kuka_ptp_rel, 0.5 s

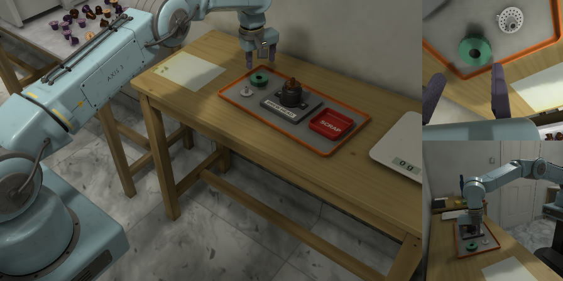R joints -3 73 -3 38 -20 82 -89, 774 34 81, 0 1 -100, -92 40 1, 63. Torso joints 480. Base. Camera -9 -534 698, 53 50 -68, 65 -76 -6

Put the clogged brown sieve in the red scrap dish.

PTP_REL {A1 4.30, A2 -3.73, A3 -8.37, A4 1.36, A5 6.74, A6 3.56, A7 37.87}
GRIP(44.7)
